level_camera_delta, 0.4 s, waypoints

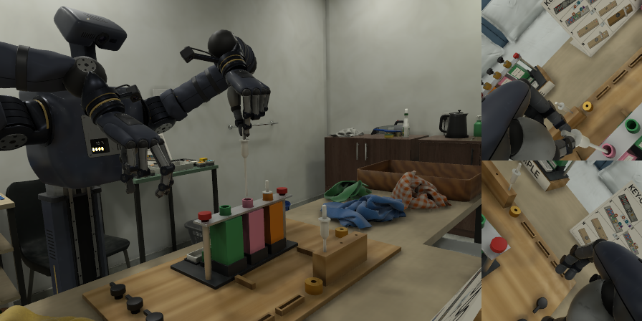R -172 126 601, 0 100 0, 90 0 -43, 55, tips 15 12 124, 24 82 125, 6 82 125, -10 40 66, -21 39 60. L 8 43 758, 0 100 -1, -52 1 85, 0, tips 15 -35 124, 16 -53 125, 6 -45 63, -10 -43 56, -22 -42 51. Base. Camera 1153, -1 14 99, 100 5 0

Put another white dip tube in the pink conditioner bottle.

R500500500 L500564500497500500500t501488496i502512496m500501500r500501500l500500500
